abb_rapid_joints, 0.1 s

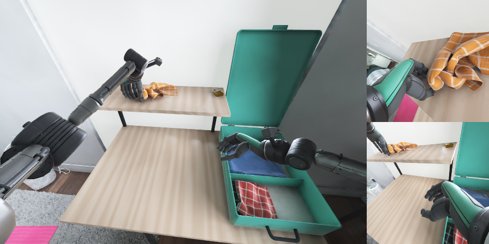R joints 62 71 -82 121 67 -22 66, 435 -97 271, -7 71 -70, 100 10 -1, 31, tips 15 24 125, 21 70 126, 4 70 125, -12 71 122, -27 73 110. L joints 71 24 -45 59 18 -92 63, 671 294 345, 2 0 -100, -67 -74 -1, 35, tips 15 -22 124, 21 -72 125, 4 -72 125, -12 -72 122, -28 -75 109. Torso joints 366. Base. Head 6 37. Camera 98 9 675, 77 8 -63, 11 -99 0
T_ROB_R: MoveAbsJ [62.5,71.2,-82.2,121.4,66.7,-22.5,65.6], vmax, fine, tool0;
T_ROB_R: g_MoveTo 31.0;
T_ROB_R: Set_thumb [14.5,23.9,124.7];
T_ROB_R: Set_index [21.2,69.9,125.8];
T_ROB_R: Set_middle [4.4,69.8,125.5];
T_ROB_R: Set_ring [-12.5,70.7,121.8];
T_ROB_R: Set_little [-27.4,73.1,109.6];
T_ROB_L: MoveAbsJ [70.7,23.6,-44.7,59.0,18.3,-92.2,63.0], vmax, fine, tool0;
T_ROB_L: g_MoveTo 35.1;
T_ROB_L: Set_thumb [14.9,-21.9,124.2];
T_ROB_L: Set_index [21.1,-71.9,125.3];
T_ROB_L: Set_middle [4.0,-72.2,125.4];
T_ROB_L: Set_ring [-12.3,-72.5,121.5];
T_ROB_L: Set_little [-28.0,-74.9,109.1];
Set_torso [365.6];
Set_base [0.0,0.0,0.0];
Set_head [6.1,37.4];

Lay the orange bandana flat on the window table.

T_ROB_R: MoveAbsJ [62.5,71.1,-82.2,121.4,66.8,-22.5,65.5], vmax, fine, tool0;
T_ROB_R: g_MoveTo 30.6;
T_ROB_R: Set_thumb [14.7,23.7,124.7];
T_ROB_R: Set_index [21.1,70.0,125.7];
T_ROB_R: Set_middle [4.7,69.3,126.0];
T_ROB_R: Set_little [-27.4,73.2,109.6];
T_ROB_L: MoveAbsJ [70.6,23.6,-44.8,58.8,18.3,-92.0,63.0], vmax, fine, tool0;
T_ROB_L: g_MoveTo 22.8;
T_ROB_L: Set_thumb [15.9,-33.5,122.2];
T_ROB_L: Set_index [21.1,-66.3,124.3];
T_ROB_L: Set_middle [4.0,-69.2,124.4];
T_ROB_L: Set_ring [-12.4,-70.5,121.5];
T_ROB_L: Set_little [-28.0,-72.0,109.1];
Set_base [0.1,0.1,0.0];
Set_head [6.2,37.5];
